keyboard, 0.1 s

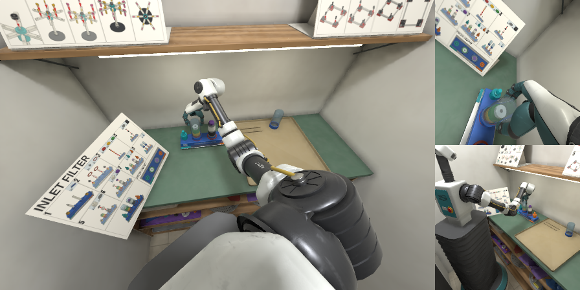R -115 518 570, 1 100 0, -99 1 12, 49, tips 15 14 125, 24 79 125, 6 78 125, -10 40 60, -21 40 54. Base. Head -38 50. Camera 669, 1 78 63, 100 -1 0

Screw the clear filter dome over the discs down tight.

> r1 e11 x15 ring 0 1 -2 little 0 1 -1
